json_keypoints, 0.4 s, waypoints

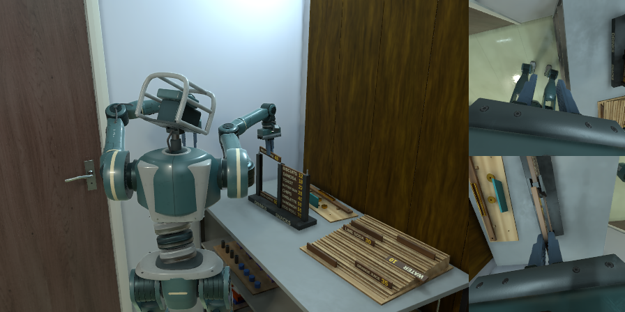R 563 -385 284, -7 -5 -100, -53 85 0, 7. L 416 -11 369, 0 0 -100, 0 -100 0, 36. Base. Camera -1359 -180 918, 95 -2 -32, -2 -100 -1
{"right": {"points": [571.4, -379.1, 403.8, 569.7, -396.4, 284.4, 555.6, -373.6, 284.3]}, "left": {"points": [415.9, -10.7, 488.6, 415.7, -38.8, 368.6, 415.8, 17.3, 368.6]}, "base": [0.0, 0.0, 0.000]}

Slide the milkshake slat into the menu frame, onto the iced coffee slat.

{"right": {"points": [579.7, -375.3, 258.4, 567.4, -394.7, 140.2, 556.9, -377.7, 140.2]}, "left": {"points": [416.0, -10.8, 488.5, 415.8, -38.8, 368.5, 415.9, 17.3, 368.5]}, "base": [-0.2, -0.1, 0.000]}
